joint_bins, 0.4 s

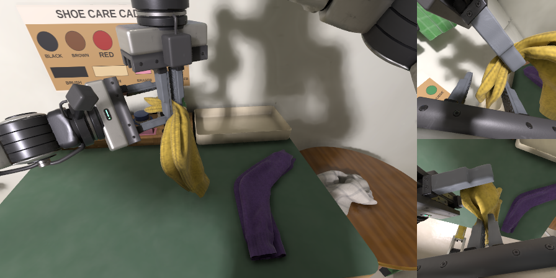R joints 114 10 -86 77 -68 102 43, 432 5 1013, 0 0 -100, 46 -89 0, 8. L joints 81 53 -85 116 -157 0 -174, 488 19 999, 46 -89 0, -51 -27 -82, 52. Torso joints 278. Base. Head -8 36. Camera 127 -12 1167, 80 -11 -59, -14 -99 0

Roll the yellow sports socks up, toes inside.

128 128 128 128 128 128 128 13 128 128 128 128 128 128 128 121 128 128 128 128 128 128
